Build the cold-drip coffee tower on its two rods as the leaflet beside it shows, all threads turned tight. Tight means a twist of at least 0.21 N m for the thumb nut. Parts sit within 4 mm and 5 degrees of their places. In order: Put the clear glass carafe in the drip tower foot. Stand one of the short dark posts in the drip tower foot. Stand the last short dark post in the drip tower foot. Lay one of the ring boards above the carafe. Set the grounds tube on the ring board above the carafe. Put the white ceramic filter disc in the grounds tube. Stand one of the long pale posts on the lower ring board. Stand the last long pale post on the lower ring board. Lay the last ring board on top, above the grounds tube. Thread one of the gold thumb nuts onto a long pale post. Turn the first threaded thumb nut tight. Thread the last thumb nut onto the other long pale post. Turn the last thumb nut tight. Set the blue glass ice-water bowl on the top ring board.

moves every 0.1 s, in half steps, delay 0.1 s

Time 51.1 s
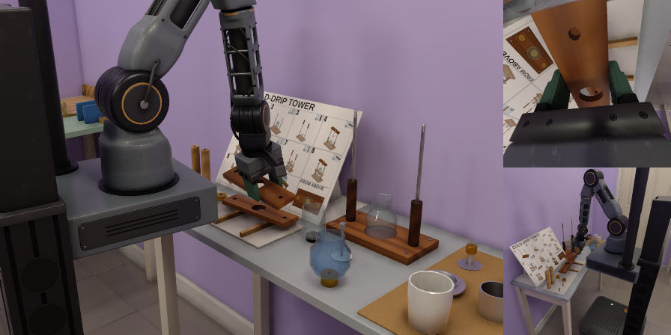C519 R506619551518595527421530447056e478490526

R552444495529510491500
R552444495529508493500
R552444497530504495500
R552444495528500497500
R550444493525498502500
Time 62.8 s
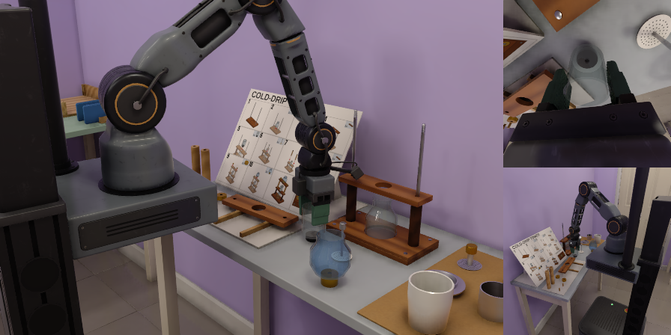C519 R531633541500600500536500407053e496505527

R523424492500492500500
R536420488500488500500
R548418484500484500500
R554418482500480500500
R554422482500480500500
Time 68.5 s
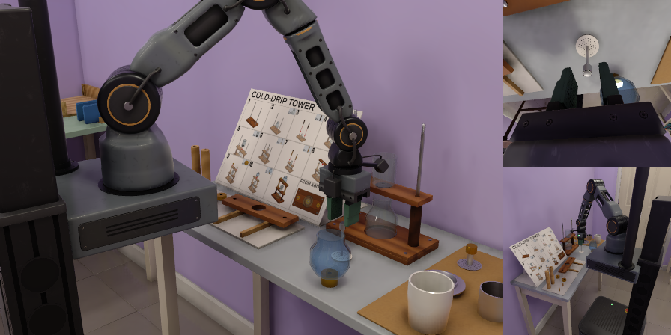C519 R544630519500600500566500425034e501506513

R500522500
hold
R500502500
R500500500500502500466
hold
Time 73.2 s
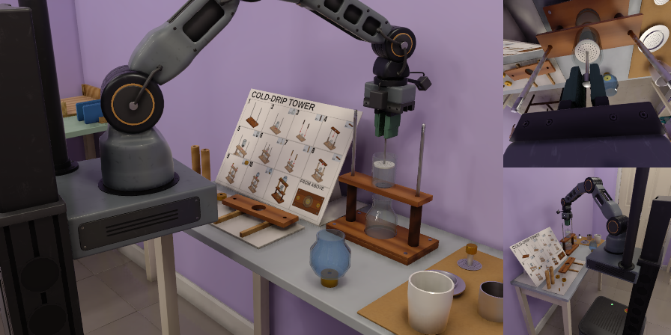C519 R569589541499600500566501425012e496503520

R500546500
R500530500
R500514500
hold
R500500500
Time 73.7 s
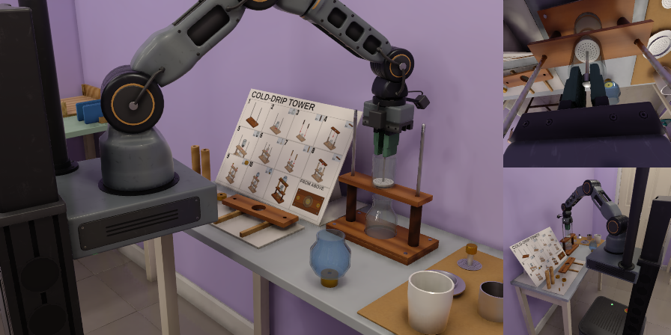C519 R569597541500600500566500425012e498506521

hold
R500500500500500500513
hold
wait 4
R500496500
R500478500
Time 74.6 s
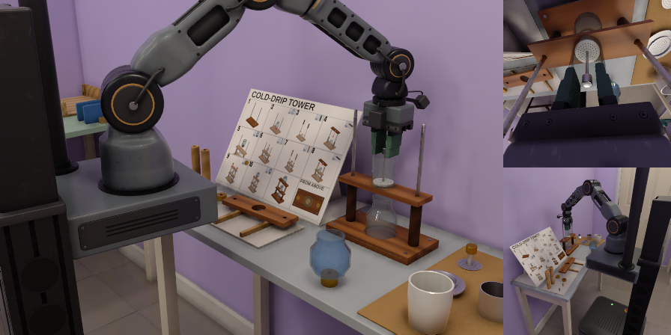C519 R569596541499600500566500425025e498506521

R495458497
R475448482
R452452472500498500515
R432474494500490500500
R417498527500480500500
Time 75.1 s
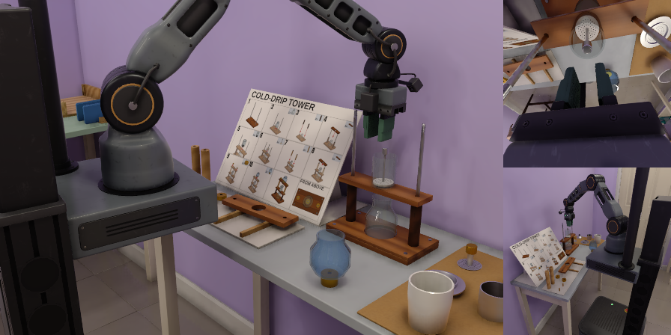C519 R560586537500600500569500427025e488495518

R414514552500474502500
R417518559500474502500
R420520563500474500500
R420520563500474500500
R422518562500474500500
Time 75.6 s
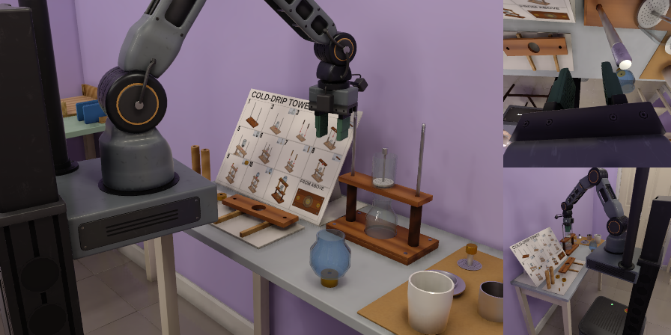C519 R536590553500600500585500447040e477489523

R422518562500474500500
R420520563500474502500
R420518563500474502500
R420518563502474500500
R420520563502474500500
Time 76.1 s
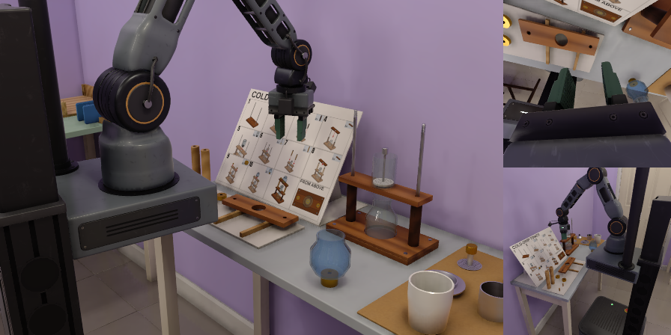C519 R514596571500600500595500470040e468487530

R422520562500474502500
R422520562500474502500
R418520563500474500500
R420518563500474500500
R422518562500474502500
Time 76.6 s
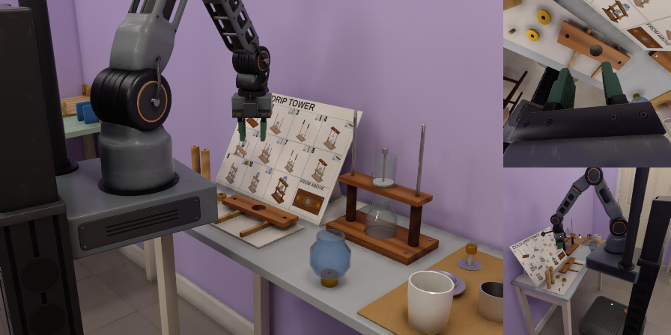C519 R492601588501600500600499495040e462489540

R420520565502472502500
R420520565502472500500
R422520562500474500500
R427518557500476502500
R436514552500480502500
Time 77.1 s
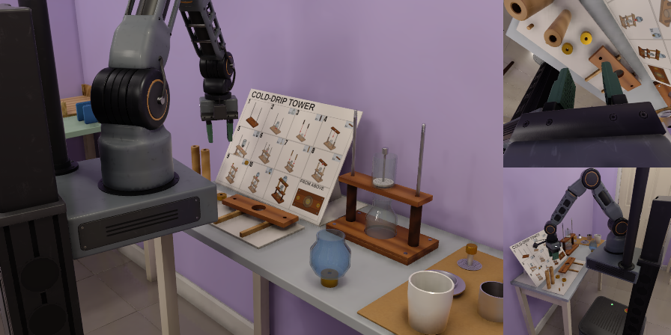C519 R470606605500600500598500520040e454494551

R454510538500486500500
R470508526502490500500
R486504513
R496500503500498502500
hold
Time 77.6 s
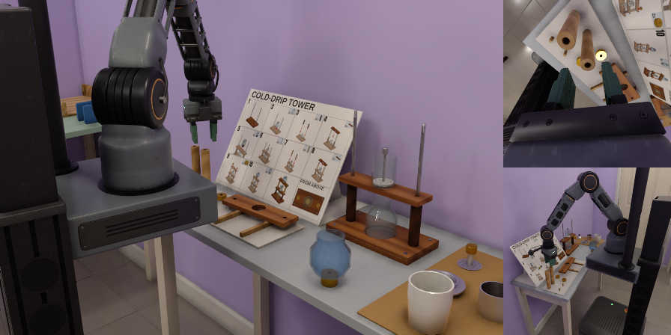C519 R462608611500600500596500528040e451496555

R502500500
R502504500
R502516500
R500530500
R500540500
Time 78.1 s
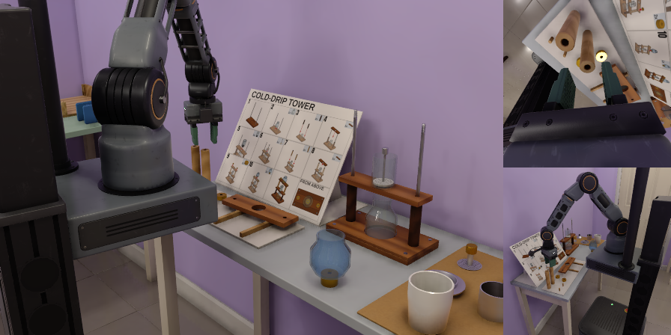C519 R462612611500600500596500528040e451498557

R500542500
R500536500
R500526500
R500512500
hold
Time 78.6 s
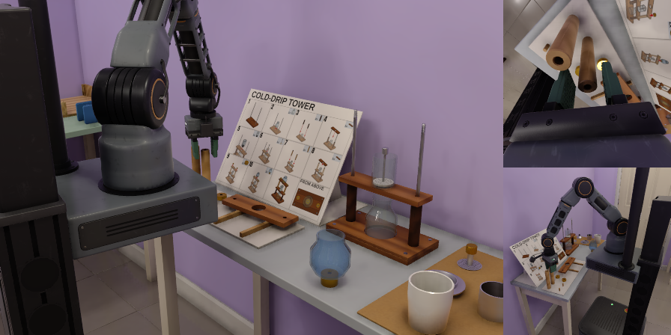C519 R462620611500600500596500528040e452503562

hold
R500500500500500500460
hold
hold
hold
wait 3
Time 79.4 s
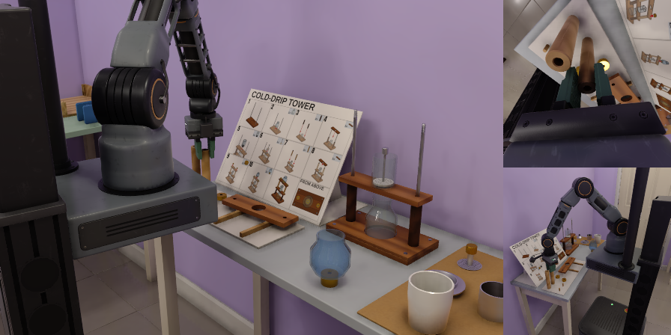C519 R462620611500600500596500528022e452503562

hold
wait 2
R500478500
R502454498
R509430492500502500500
R520418486500506500500
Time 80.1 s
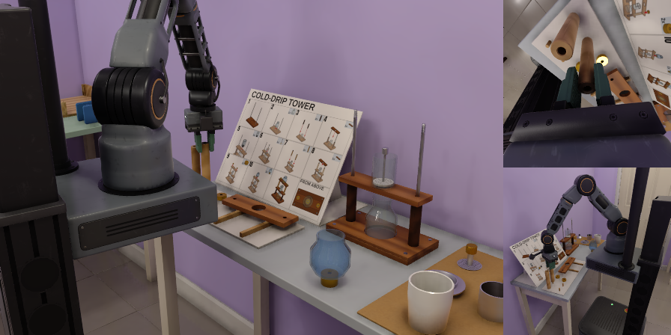C519 R463611611500600501596500528022e451497556

R544426470500512500500
R563440454500518500500
R574452446500520500500
R577458444498520498500
R579460443498520498500
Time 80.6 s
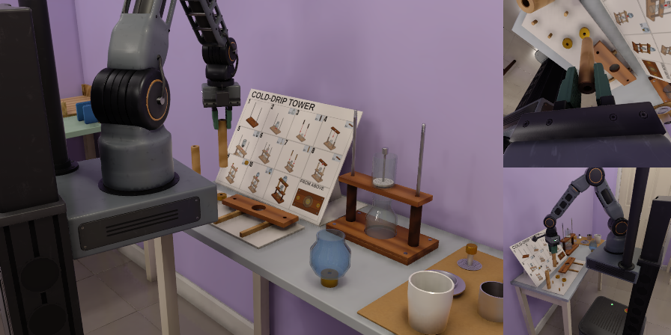C519 R480594599500600501599500512022e455488541

R579460443500522500500
R579460443500522500500
R579460443500520500500
R579460443500520498500
R578458446498522498500
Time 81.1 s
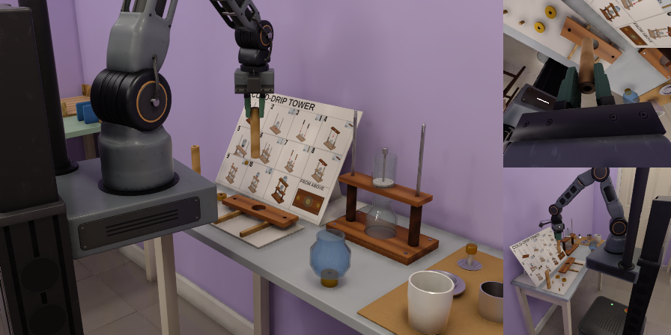C519 R502583583500600501600500492022e459483529

R578458446498522500500
R581460443500520500500
R579460443500520498500
R578460446500522498500
R580460445500522500500
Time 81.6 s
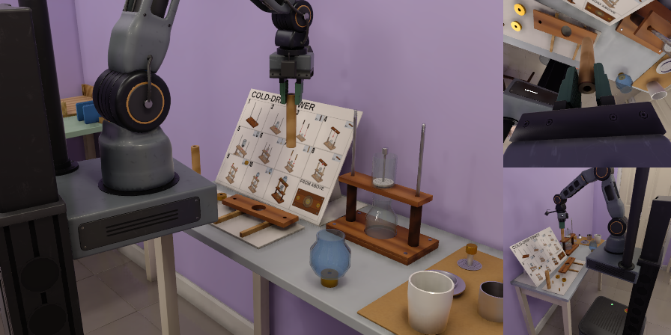C519 R523571567500600501596500471022e463483522

R580460445498520500500
R577460444498520498500
R577460444500522498500
R579458443500522500500
R580460445500520500500
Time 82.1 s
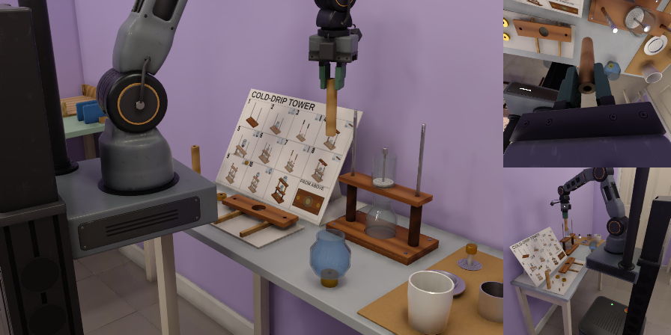C519 R545560551500600501588500453022e471485519

R580460445500520500500
R577458444500520500500
R579458443500522498500
R579460443500522498500
R577460444500520500500
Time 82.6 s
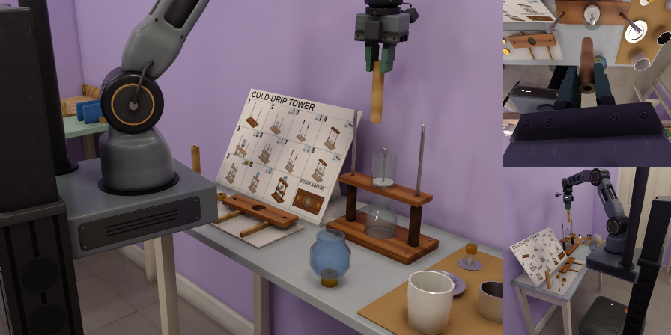C519 R567548536500600501577501436022e485493516

R576464446500520500500
R569476451500518498500
R556494462500514498500
R534512476498510498500
R513526492
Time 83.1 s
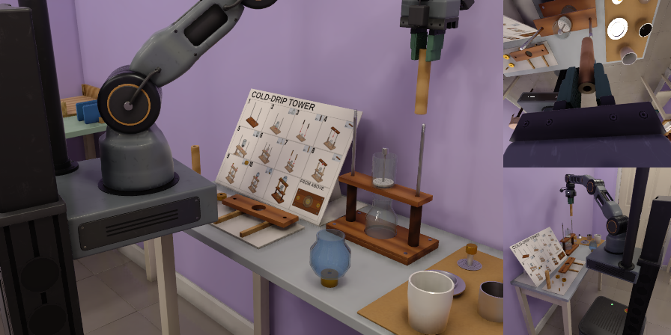C519 R583544524500600500566500425022e500506513

R502518500500500500500
hold
hold
hold
hold
hold
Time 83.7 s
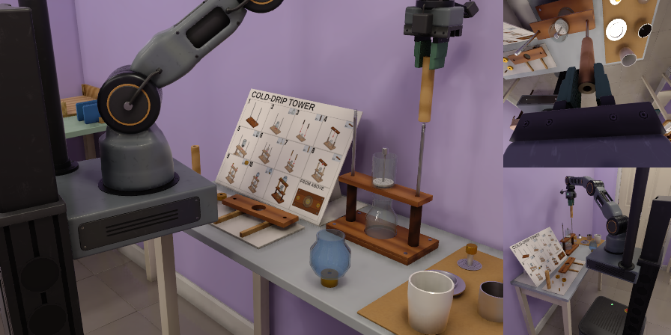C519 R584546524500600500566500425022e500506513

R500506500
R500510502
R500510502498500502500
R500512500
R500508500500500500500
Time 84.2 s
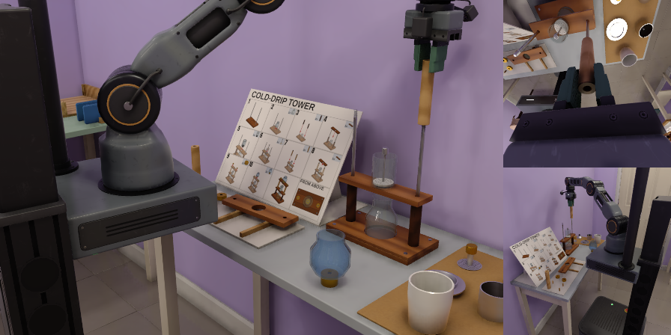C519 R584549524499600500566500425022e501507513

hold
hold
hold
R500518500
R500540500
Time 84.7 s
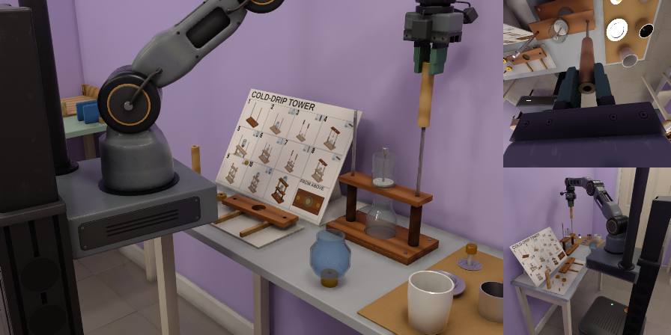C519 R584551524500600500566500425022e501506513

R502558500
R500576500
R502608500
R504604501
R498572500
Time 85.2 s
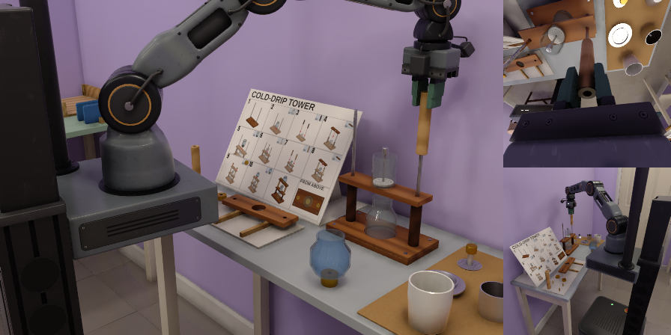C519 R584570524499600500566501425022e502508513

R500572500
R502568500
R500556500
R498538500
R500526500
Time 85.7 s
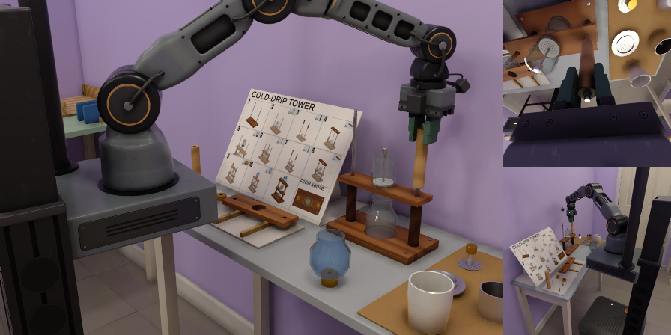C519 R584587524500600500566500425022e504512514

R500512500
hold
hold
R500500500500500500513
hold
hold
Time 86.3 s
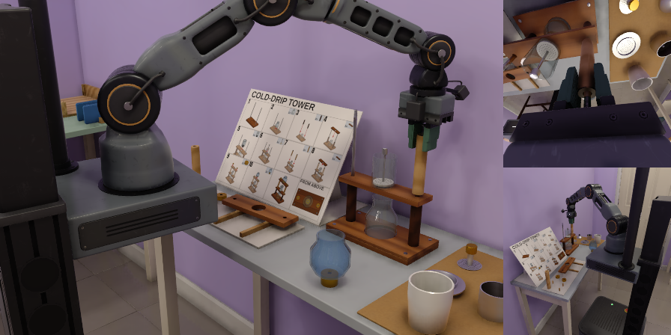C519 R584588524500600500566500425027e505512514

hold
R500496500
R500476500
R500454500
R498430500
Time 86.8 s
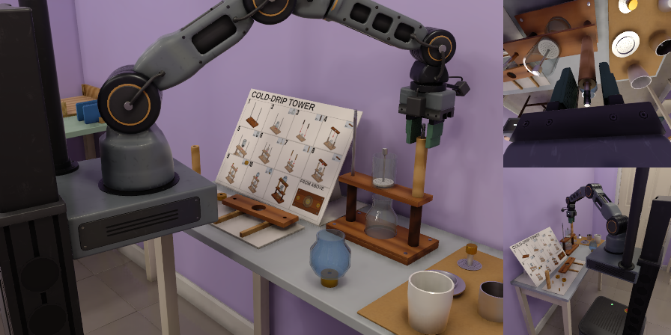C519 R584583524500600500566500425035e504511513

R491416506500500500505
R459442523
R428480541
R412502552
R409512550
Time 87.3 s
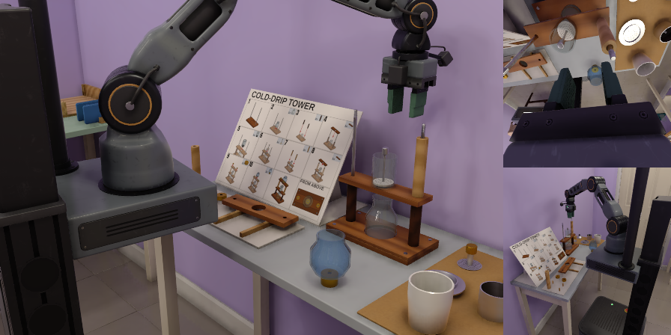C519 R570572532500600500566500425040e491497516

R409516550
R408514553
R410514552
R412516552
R410516552
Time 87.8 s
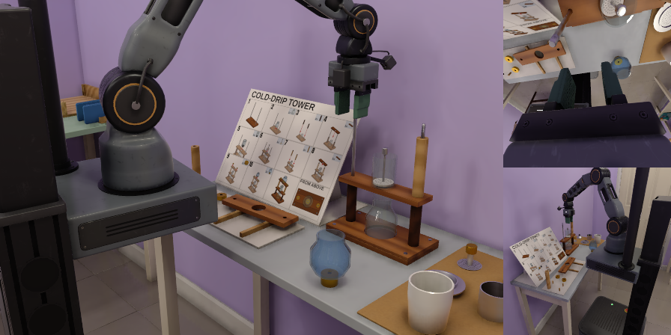C519 R545576546500600500566500425040e475487519

R408514553
R412514552
R412518556
R415520558
R417522559
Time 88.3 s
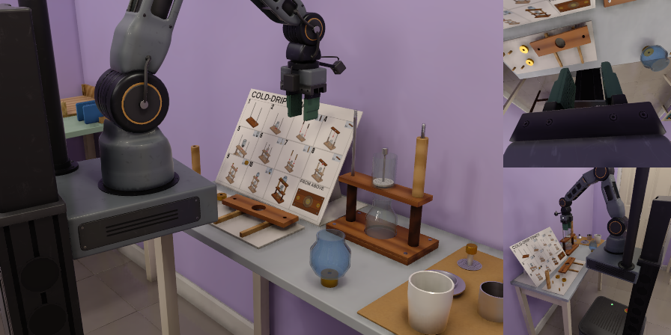C519 R520581561500600500566500425040e463483522

R417524561
R418526563
R420528565
R424530566
R427532568
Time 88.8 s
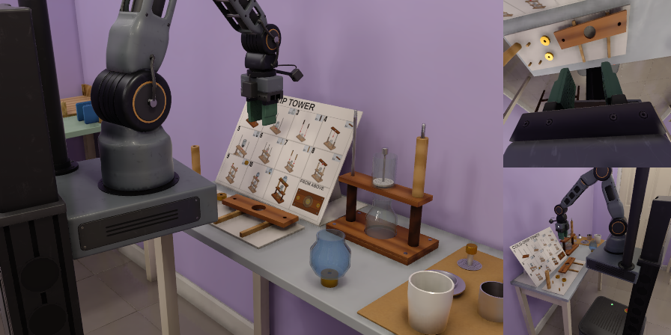C519 R497588579500600500566500425040e458483529

R427532570
R427534572
R429534571
R430534573
R428534574
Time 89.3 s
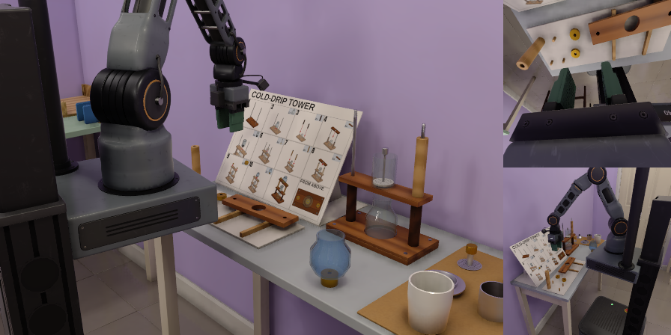C519 R477598598500600500566500425040e455488542

R427534572
R431534569502500500500
R436532566
R443528559
R457522544
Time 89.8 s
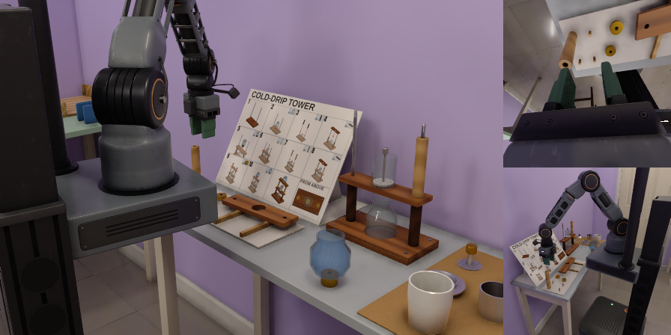C519 R458606616500600500566500425040e449497556

R473514529
R488506514
R497502505
hold
hold
R500516500
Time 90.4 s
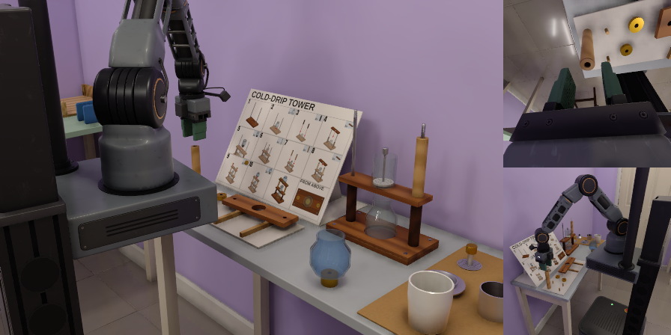C519 R455608620500600500566500425040e447499559

R500532500
R500540502
R500542500
R502536500
R502524500
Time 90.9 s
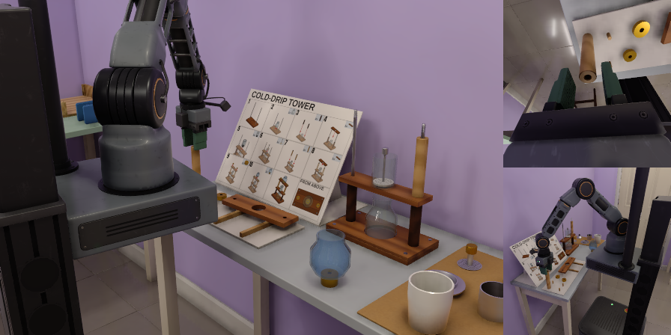C519 R455618620500600500566500425040e448505564

R500512500
hold
hold
R500500500500500500460
hold
hold
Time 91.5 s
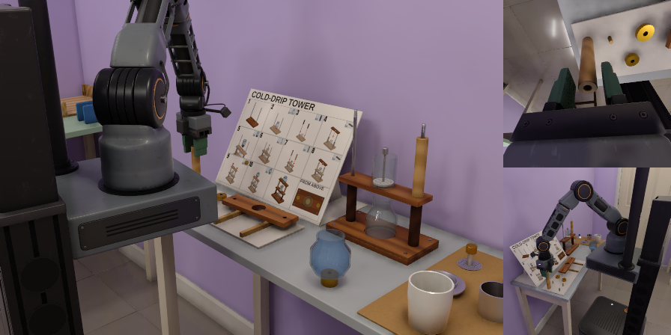C519 R455620620500600501566500425039e448506565

hold
hold
hold
hold
hold
R500476500
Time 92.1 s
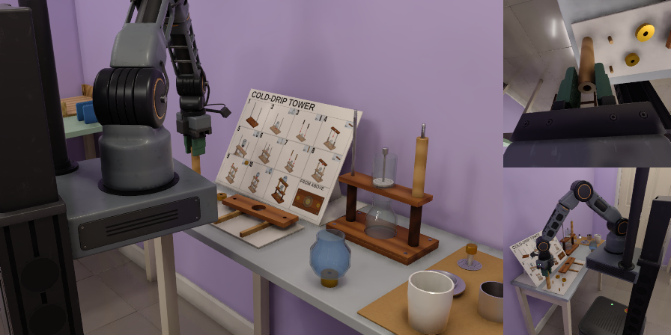C519 R455620620500600501566500425023e448506565

R502450498
R511426492
R524416486
R546420472
R566434458
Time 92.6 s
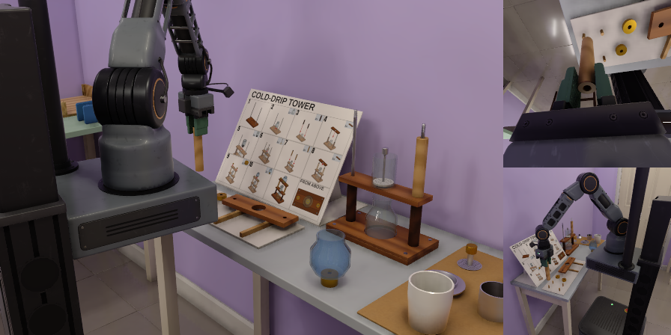C519 R460601616500600501566501425023e449495554

R579444452
R582448449
R582448447
R582448447
R582448449
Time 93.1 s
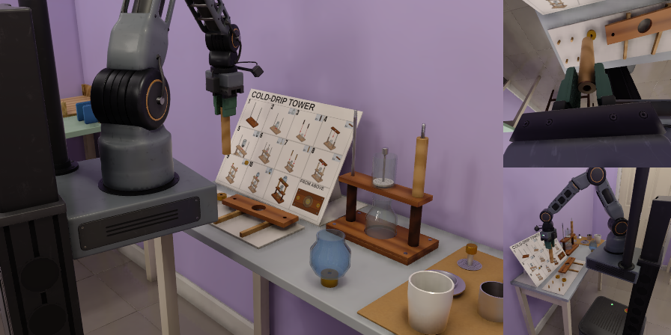C519 R484584601500600501566501425023e455487539

R582450449
R582450449
R584448449
R582448449
R582448449
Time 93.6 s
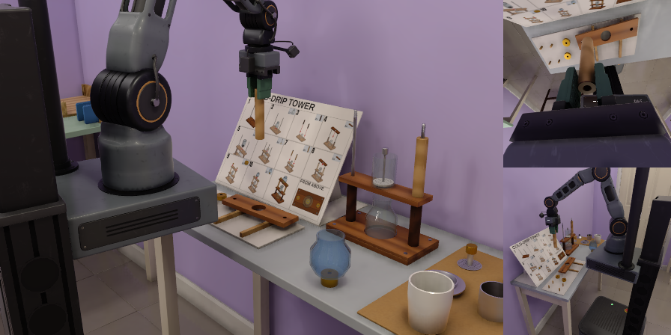C519 R505571588500600501566501425023e458483528

R582450449
R581450451
R581448451
R582450449
R584450449
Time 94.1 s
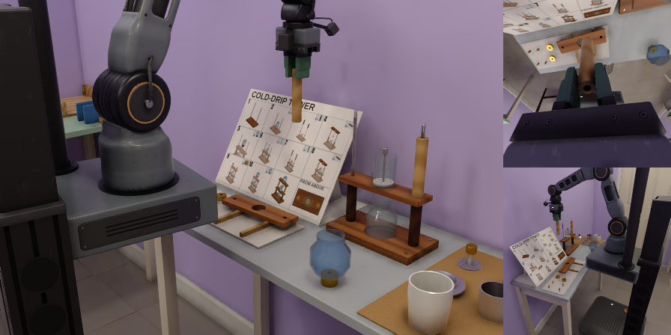C519 R528557574500600501566501425023e464483524

R580450449
R580448449
R580450449
R573466455
R563482463
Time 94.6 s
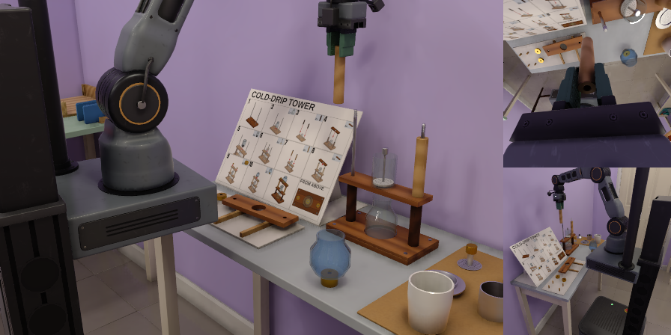C519 R550544560500600501566501425023e474487522

R537506477
R515524491
R502520500
hold
hold
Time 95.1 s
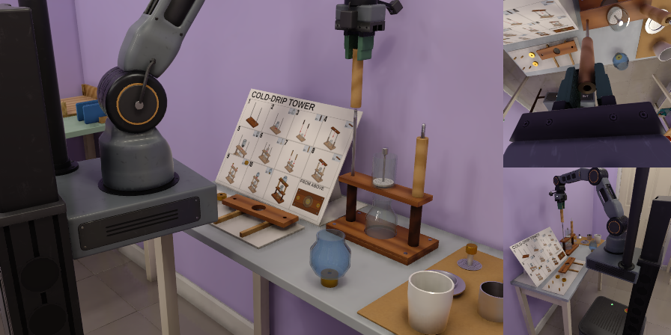C519 R555547557500600500566500425023e478489522

hold
R500506500
R500510500
R500512500
R500510500
hold
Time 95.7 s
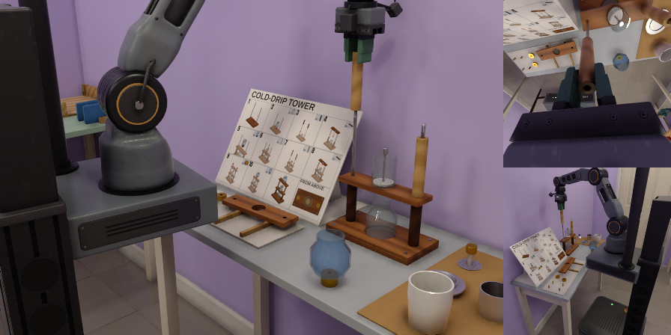C519 R555549557500600500566500425023e478489522

hold
hold
R500520500
R500540500
R500556500
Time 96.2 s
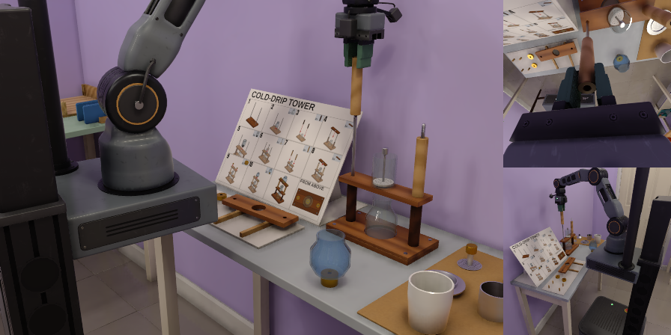C519 R555553557500600500566500425023e479490523

R500568500
R500574500
R500578500
R500576500
R500574500
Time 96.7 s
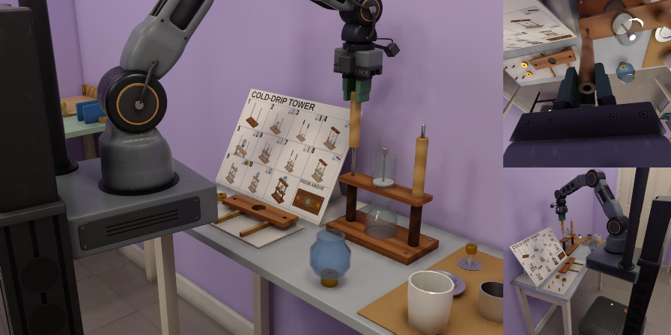C519 R555574557500600500566500425023e483493525

R500568500
R500556500
R500538500
R500526500
R500510500
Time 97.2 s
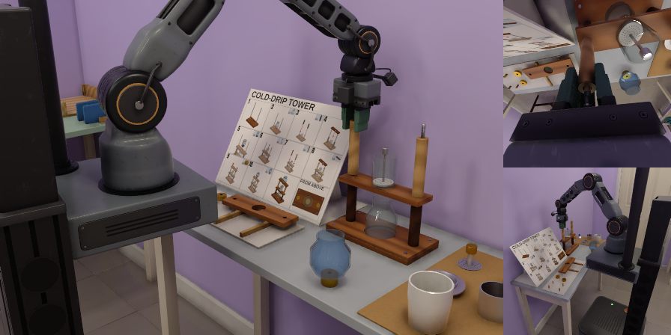C519 R555588557500600500566500425023e488497526

hold
hold
R500502500500500500512
hold
hold
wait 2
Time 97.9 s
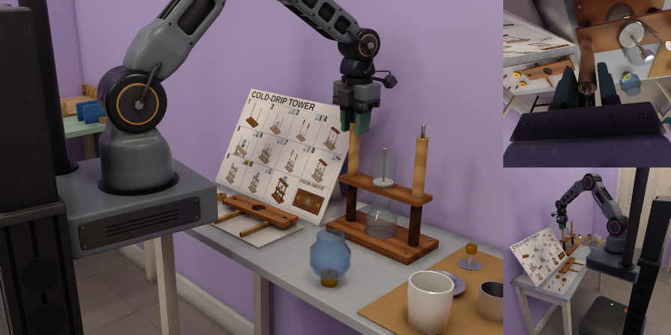C519 R555588557500600500566500425035e488497527

hold
R500488500
R500466500
R500442500
R500422500
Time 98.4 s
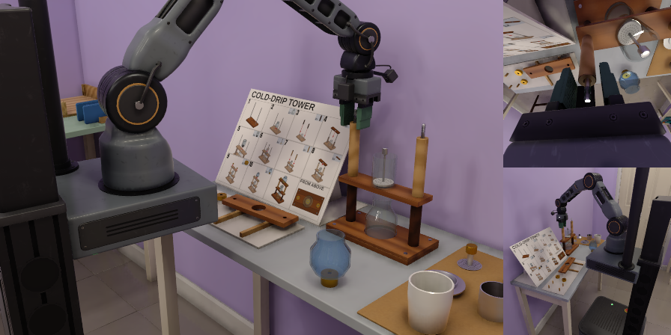C519 R555581557500600500566500425035e485495525

R488428502500492502530
R471458507500478502500
R460488513500470500500
R456504516500466500500
R454512514500464500500
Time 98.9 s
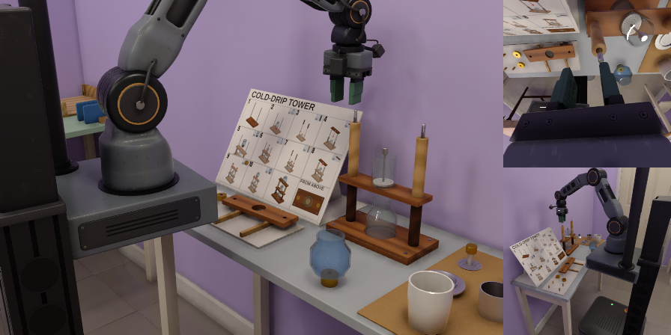C519 R547572559500600501580501440035e477489524

R454516514500464500500
R456522514500464500500
R456530514500466500500
R456538514500466500500
R454546514500466500500
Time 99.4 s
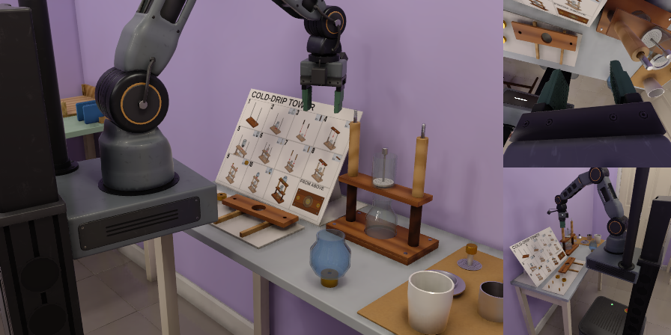C519 R534579563500600500596500471065e472487525

R454552514500466500500
R454558514500464500500
R456560514500464500500
R456562514500466500500
R456562516500466500500
